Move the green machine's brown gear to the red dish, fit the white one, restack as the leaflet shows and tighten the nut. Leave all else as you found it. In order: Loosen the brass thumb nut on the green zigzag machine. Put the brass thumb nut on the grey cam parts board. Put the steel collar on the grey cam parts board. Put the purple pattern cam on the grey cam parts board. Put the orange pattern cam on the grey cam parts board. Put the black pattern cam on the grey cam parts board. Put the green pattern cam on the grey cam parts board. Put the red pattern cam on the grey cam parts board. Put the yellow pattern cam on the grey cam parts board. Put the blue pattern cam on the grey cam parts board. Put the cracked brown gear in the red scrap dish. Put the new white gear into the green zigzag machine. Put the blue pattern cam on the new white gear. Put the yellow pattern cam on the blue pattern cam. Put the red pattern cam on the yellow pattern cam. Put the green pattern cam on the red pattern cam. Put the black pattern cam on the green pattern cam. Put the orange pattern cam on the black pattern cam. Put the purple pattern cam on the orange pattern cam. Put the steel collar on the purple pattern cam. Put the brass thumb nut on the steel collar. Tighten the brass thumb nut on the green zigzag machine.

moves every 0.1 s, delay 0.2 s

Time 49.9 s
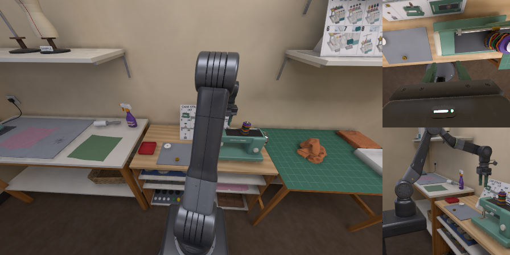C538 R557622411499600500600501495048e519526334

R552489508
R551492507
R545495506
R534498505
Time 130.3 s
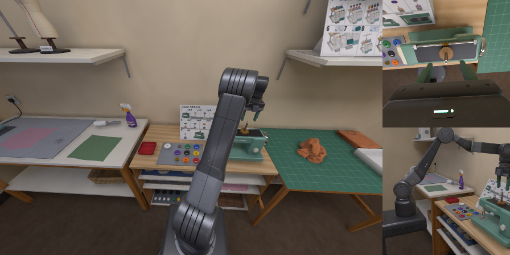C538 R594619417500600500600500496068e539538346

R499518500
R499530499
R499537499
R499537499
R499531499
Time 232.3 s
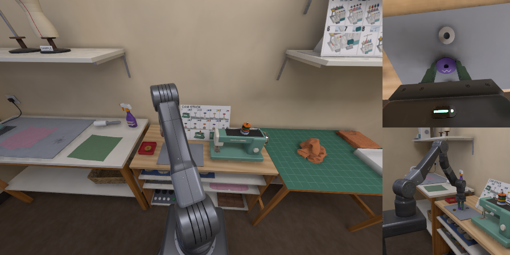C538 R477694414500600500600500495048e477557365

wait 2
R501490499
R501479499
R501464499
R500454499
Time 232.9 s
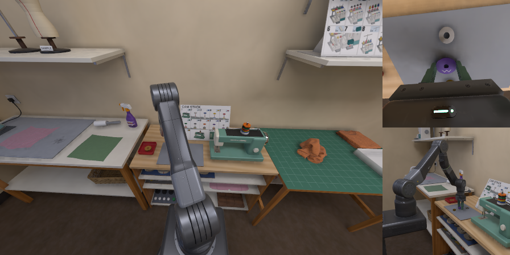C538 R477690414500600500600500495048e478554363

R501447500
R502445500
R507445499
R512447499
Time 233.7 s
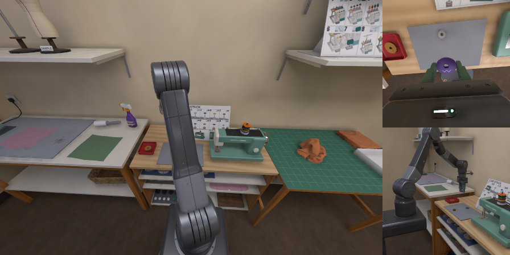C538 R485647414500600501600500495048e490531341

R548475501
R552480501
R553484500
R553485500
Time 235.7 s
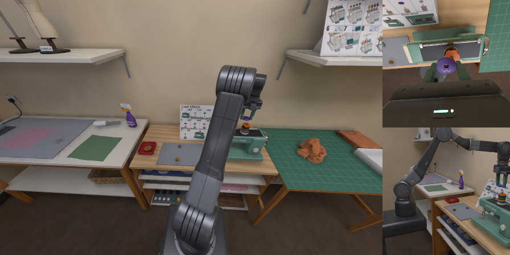C538 R591617417499600500600501495048e536536344

R501506499
hold
hold
hold
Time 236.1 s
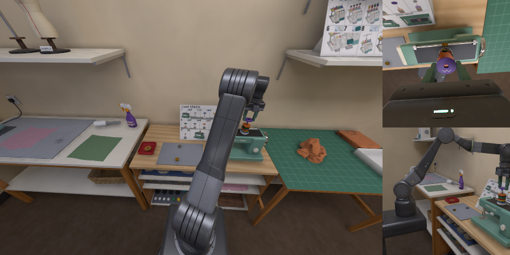C538 R594620417500600500600500495048e539539346

hold
R498499499
R497499500
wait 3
R499505498
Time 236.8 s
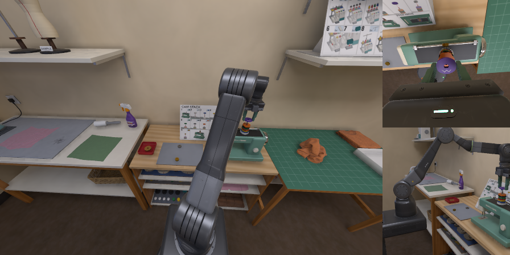C538 R594620418500600500600500495048e539539346

R499511498
R499512498
R498509498
R498507499
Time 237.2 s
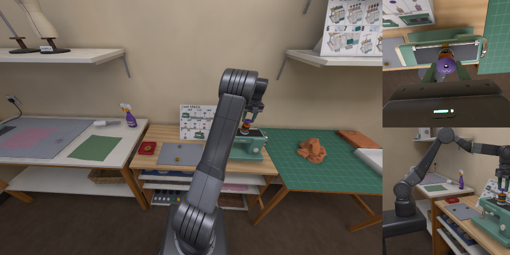C538 R594623417500600500600500495048e539539347

R499507499
R499507499
R499506499
R499503499
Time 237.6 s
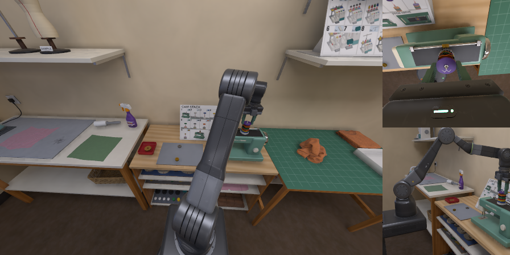C538 R593627417500600500600500495048e539540347

hold
hold
R499501499500501500515
hold
hold
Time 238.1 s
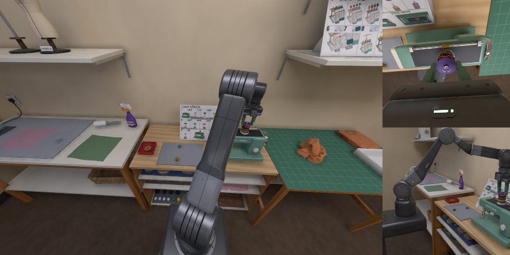C538 R594628417500600500600500495048e540540348

hold
hold
hold
R499493499500500499485
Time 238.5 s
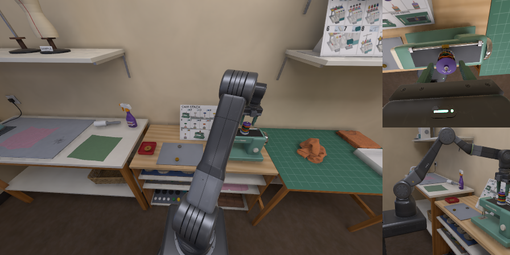C538 R593628417500600500600500494063e540540348

R499484499
R498478499
R498476499
R494479500
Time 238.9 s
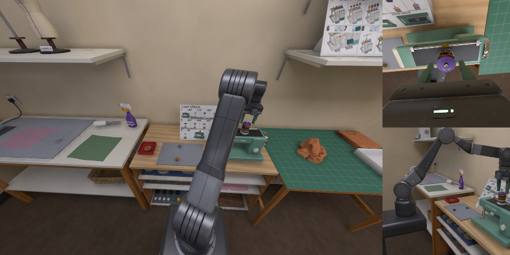C538 R594624417500600500600500494063e539539347

R487487500
R475494502
R463499504
R453503505500499500500
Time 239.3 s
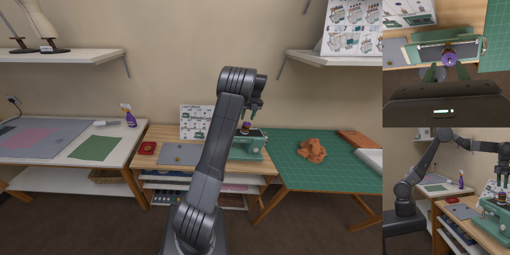C538 R588617418500600500600500494048e535536345

R448507505
R446509505
R446511506
R446512506
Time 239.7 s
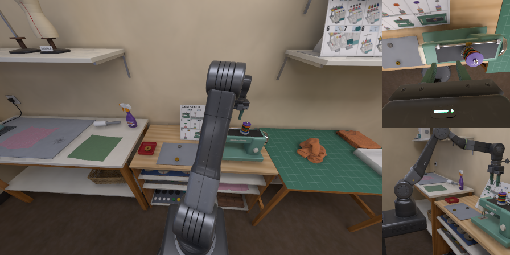C538 R567620420501600500600499495048e525532343

R446512506
R446512505
R446512505
R446513505
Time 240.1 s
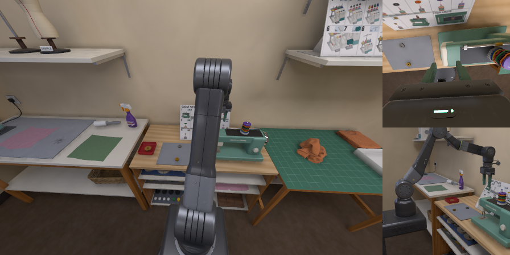C538 R544626423501600500600499495048e516531343

R447513506
R447513506
R447513505
R447513505
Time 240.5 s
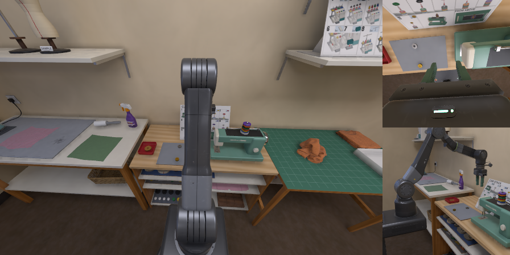C538 R521631426501600500600499495048e506531344

R447514506
R448517506
R451523505
R457531504
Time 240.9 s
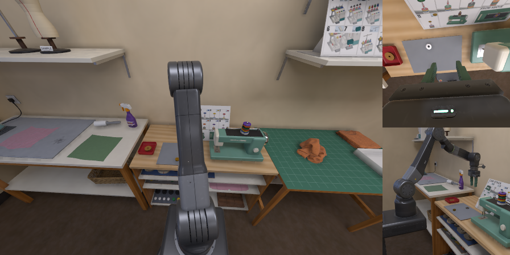C538 R498638429501600500600499495048e496535348

R464539504
R473545503
R481549501
R489552500
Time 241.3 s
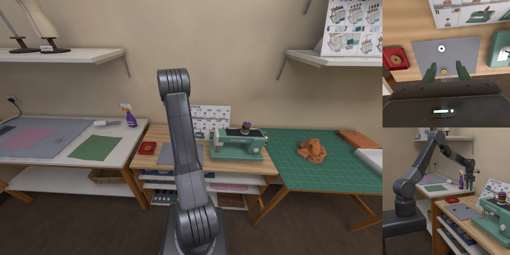C538 R483652430501600500600499495048e489540353

R496554499
R500550499
R501542499
R501530499
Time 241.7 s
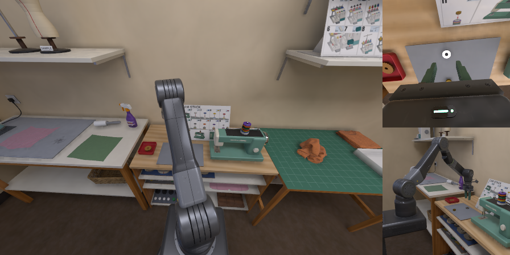C538 R479678431501600499600499495048e482554365

R500518499
R500508499
hold
hold
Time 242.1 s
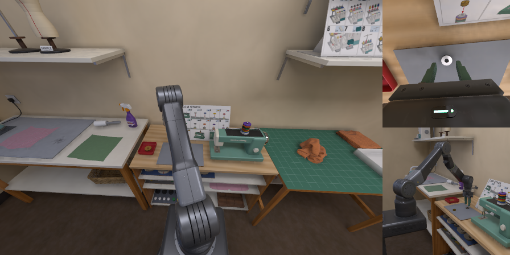C538 R479687431500600500600500495048e481559369

R501499499
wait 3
R502499499
hold
R502499499
hold
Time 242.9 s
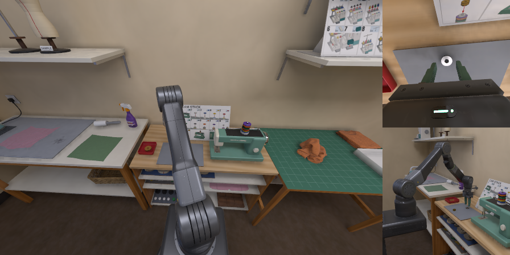C538 R479687431500600500600500495048e481559369

hold
R500504499
R500510499
R500513499
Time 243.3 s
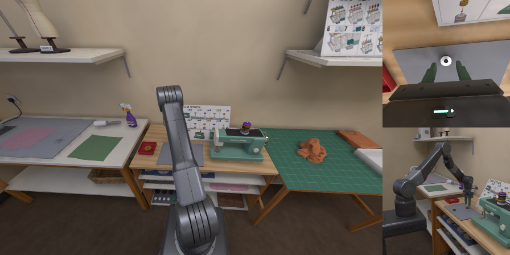C538 R479687431500600500600500495048e481559369

R500513500
R500509500
R501506499
hold
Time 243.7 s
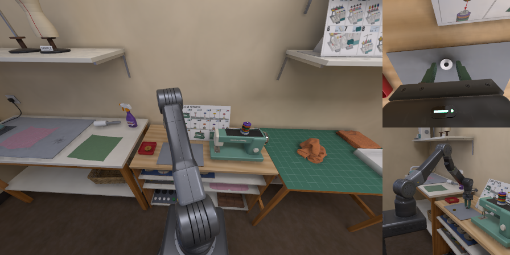C538 R479693431500600500600500495048e481563371

R501500499
R500499499500500500460
R500499499500500500460
R501499499500500500460
hold
R501499499500500501462
